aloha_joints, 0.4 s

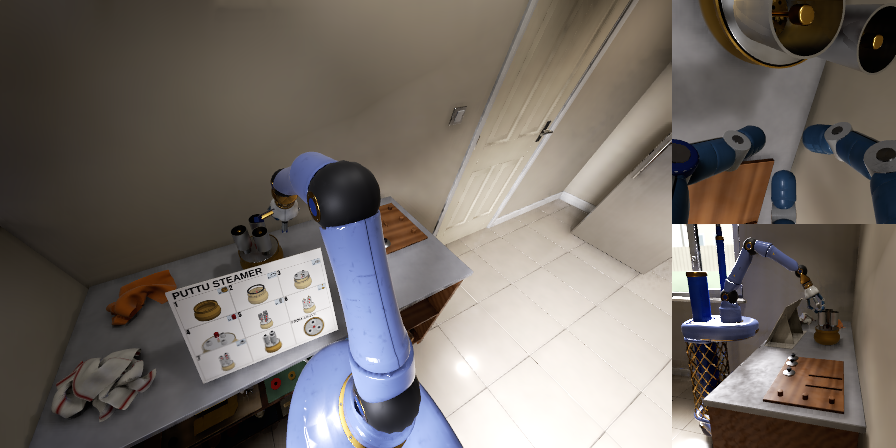R joints 0 24 3 98 -1 30 19, 641 30 245, 46 3 -88, 86 -27 44, 30, tips 0 -23 147, 20 11 147, -20 11 147. Torso joints 595. Base. Camera 15 116 785, 66 -31 -68, -42 -91 0
[-0.004, 0.423, 0.055, 1.706, -0.023, 0.529, 0.331, 0.21, 0.000, -0.023, 0.147, 0.020, 0.011, 0.147, -0.020, 0.011, 0.147, 0.595, 0.000, 0.000, 0.000]

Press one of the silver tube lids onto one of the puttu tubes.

[0.030, 0.375, -0.002, 1.896, 0.006, 0.271, 0.398, 0.21, 0.000, -0.023, 0.147, 0.020, 0.012, 0.147, -0.020, 0.012, 0.146, 0.595, 0.000, 0.000, 0.000]
